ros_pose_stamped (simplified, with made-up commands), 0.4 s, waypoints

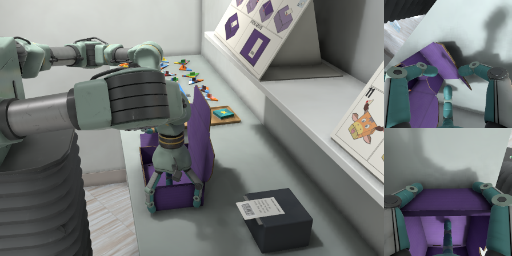R 462 -69 778, 0 -2 -100, -88 47 -1, 110, tips 0 -63 146, 55 29 147, -56 32 146. L 449 215 814, 7 -47 -88, -2 88 -47, 44, tips 0 30 132, 26 -15 132, -26 -15 132. Base. Camera 388 -908 1386, 13 89 -44, 99 -14 1
right_pose: {position: {x: 0.4620, y: -0.0692, z: 0.7782}, orientation: {x: 0.516, y: -0.856, z: 0.010, w: 0.007}}
right_gripper: {position: 0.1105}
right_thumb: {thumb_x: 0.0000, thumb_y: -0.0628, thumb_z: 0.1462}
right_index: {index_x: 0.0552, index_y: 0.0288, index_z: 0.1468}
right_middle: {middle_x: -0.0564, middle_y: 0.0317, middle_z: 0.1461}
left_pose: {position: {x: 0.4487, y: 0.2150, z: 0.8144}, orientation: {x: -0.019, y: 0.969, z: -0.242, w: 0.032}}
left_gripper: {position: 0.0438}
left_thumb: {thumb_x: 0.0000, thumb_y: 0.0301, thumb_z: 0.1323}
left_index: {index_x: 0.0256, index_y: -0.0149, index_z: 0.1323}
left_middle: {middle_x: -0.0259, middle_y: -0.0150, middle_z: 0.1324}
base: {forward: 0.0000, left: 0.0000, turn_left: 0.000}

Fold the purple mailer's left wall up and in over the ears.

right_pose: {position: {x: 0.4608, y: -0.0679, z: 0.7731}, orientation: {x: 0.519, y: -0.854, z: 0.020, w: 0.014}}
right_thumb: {thumb_x: 0.0000, thumb_y: -0.0614, thumb_z: 0.1464}
right_index: {index_x: 0.0537, index_y: 0.0313, index_z: 0.1468}
right_middle: {middle_x: -0.0574, middle_y: 0.0327, middle_z: 0.1470}
left_pose: {position: {x: 0.4512, y: 0.1762, z: 0.8311}, orientation: {x: -0.008, y: 0.944, z: -0.325, w: 0.056}}
left_gripper: {position: 0.0410}
left_thumb: {thumb_x: 0.0000, thumb_y: 0.0251, thumb_z: 0.1333}
left_index: {index_x: 0.0260, index_y: -0.0152, index_z: 0.1323}
left_middle: {middle_x: -0.0262, middle_y: -0.0153, middle_z: 0.1323}
base: {forward: 0.0001, left: 0.0001, turn_left: 0.000}
